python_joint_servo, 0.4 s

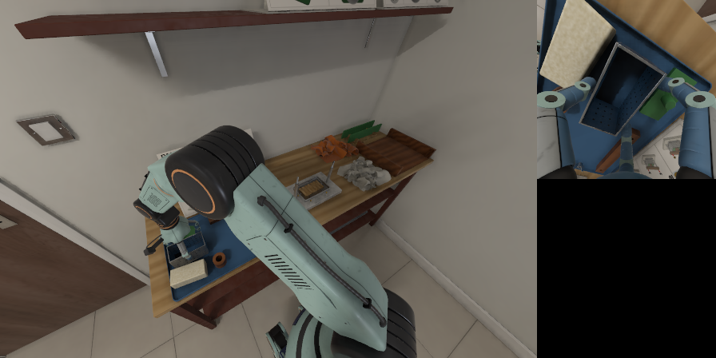R joints -31 39 91 -5 44 35, 454 288 66, 0 0 -100, 100 0 0, 95, tips 0 -55 147, 48 28 147, -48 28 147. Torso joints 280. Base. Camera 42 169 712, 61 -35 -71, -50 -86 0
arm.servo_j([-0.546, 0.678, 1.589, -0.094, 0.766, 0.613])
arm.gripper.move(0.095)
arm.move_thumb(0.000, -0.055, 0.147)
arm.move_index(0.048, 0.028, 0.147)
arm.move_middle(-0.048, 0.028, 0.147)
torso.move(0.280)
base.move(0.000, 0.000, 0.000)

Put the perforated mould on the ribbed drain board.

arm.servo_j([-0.544, 0.695, 1.592, -0.095, 0.744, 0.614])
arm.gripper.move(0.096)
arm.move_thumb(0.000, -0.056, 0.147)
arm.move_middle(-0.049, 0.028, 0.147)
